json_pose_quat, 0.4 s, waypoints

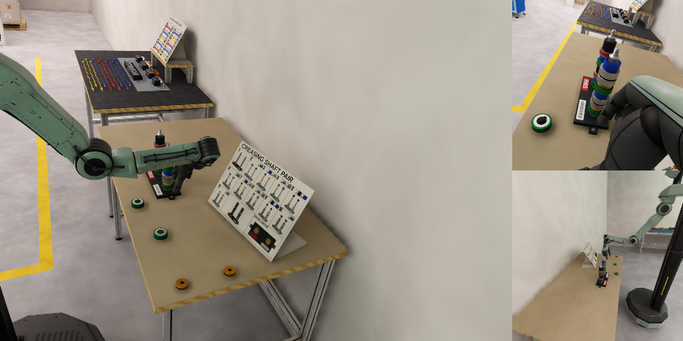R 554 217 166, -35 1 -94, 1 100 1, 46, tips 19 11 149, 20 101 150, 8 53 89, -13 48 79. Base. Camera 499 -971 947, 25 82 -51, 97 -22 13
{"arm": {"position": [0.554, 0.217, 0.166], "rotation": [0.176, -0.005, -0.984, -0.005], "gripper": 0.046, "thumb": [0.019, 0.011, 0.149], "index": [0.020, 0.101, 0.150], "middle": [0.008, 0.053, 0.089], "ring": [-0.013, 0.048, 0.079]}, "base": [0.000, 0.000, 0.000]}

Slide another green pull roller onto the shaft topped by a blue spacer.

{"arm": {"position": [0.515, 0.111, 0.071], "rotation": [0.150, 0.125, -0.981, 0.020], "thumb": [0.019, 0.013, 0.149], "index": [0.020, 0.100, 0.150], "ring": [-0.013, 0.048, 0.080]}}
